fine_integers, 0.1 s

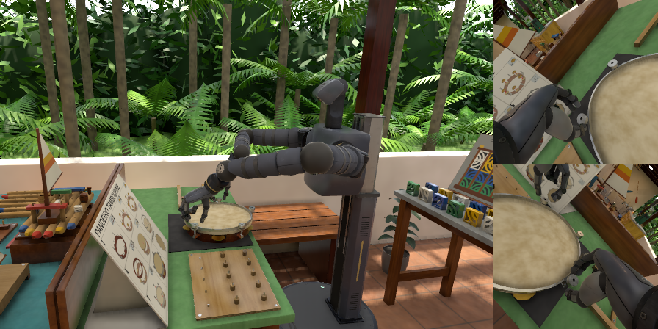R 527 -32 67, 5 2 -100, 93 36 5, 35, tips 15 22 124, 24 71 125, 6 71 125, -10 41 67, -21 39 60. L 634 214 88, 5 -2 -100, -95 32 -6, 35, tips 15 -22 125, 23 -71 125, 6 -71 125, -10 -40 66, -21 -39 60. Base. Camera 652 1300 581, -17 -95 -26, -99 17 4
52718,-3228,6736,17626,25656,649,3451,1510,2185,12424,2363,7121,12522,618,7149,12550,-966,4057,6650,-2111,3925,5985,63406,21443,8766,-18083,25263,-724,3458,1540,-2184,12474,2349,-7148,12482,602,-7138,12547,-957,-3989,6579,-2122,-3925,5969,0,0,0

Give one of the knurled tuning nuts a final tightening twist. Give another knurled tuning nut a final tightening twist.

52713,-3318,6630,17629,25661,660,3475,1524,2171,12425,2360,7129,12520,616,7168,12556,-968,4058,6659,-2133,3909,5911,63390,21485,7920,-18125,25236,-708,3515,1599,-2151,12461,2347,-7153,12480,609,-7088,12489,-960,-4015,6545,-2104,-3930,5902,-2,0,-2
